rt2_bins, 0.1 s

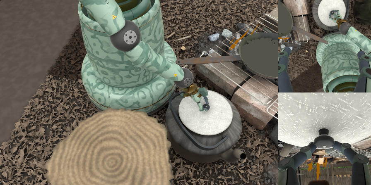R 421 117 221, 42 39 -82, -68 73 0, 19, tips 0 -16 96, 0 15 97. L 384 168 672, 0 0 -100, 0 -100 0, 83, tips 0 50 96, 0 -49 97. Camera 717 -276 977, -53 23 -82, 50 86 -8

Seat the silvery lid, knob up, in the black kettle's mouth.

0 128 128 126 128 128 128 241 128 128 128 128 128 128 128 128 128 128 128 128 0 128 128 128 128 128 128
